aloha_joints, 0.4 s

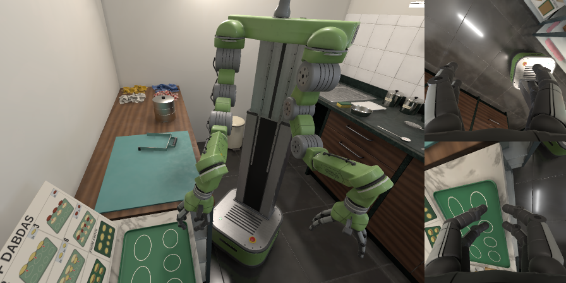R joints -30 36 21 43 125 119 37, 614 43 86, 17 -20 -97, -63 73 -26, 26, tips 18 -21 147, 18 20 146, -18 21 147, -18 -20 146. L joints 44 -21 59 75 61 -149 107, 345 457 81, 0 0 -100, 0 -100 0, 126, tips 18 74 147, 18 -74 147, -18 -74 147, -18 74 147. Torso joints 710. Base. Camera 935 359 708, -68 -50 -54, -61 79 3
[0.773, -0.372, 1.032, 1.317, 1.068, -2.605, 1.865, 1.00, 0.018, 0.074, 0.147, 0.018, -0.074, 0.147, -0.018, -0.074, 0.147, -0.018, 0.074, 0.147, -0.530, 0.620, 0.368, 0.752, 2.179, 2.076, 0.647, 0.20, 0.018, -0.021, 0.147, 0.018, 0.020, 0.146, -0.018, 0.021, 0.147, -0.018, -0.020, 0.146, 0.710, 0.000, 0.000, 0.000]

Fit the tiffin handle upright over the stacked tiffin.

[0.773, -0.377, 1.034, 1.321, 1.068, -2.605, 1.866, 1.00, 0.018, 0.074, 0.147, 0.018, -0.074, 0.147, -0.018, -0.074, 0.147, -0.018, 0.074, 0.147, -0.529, 0.614, 0.372, 0.757, 2.178, 2.078, 0.644, 0.21, 0.018, -0.021, 0.146, 0.018, 0.021, 0.146, -0.018, 0.021, 0.146, -0.018, -0.021, 0.146, 0.710, -0.039, -0.049, -0.009]
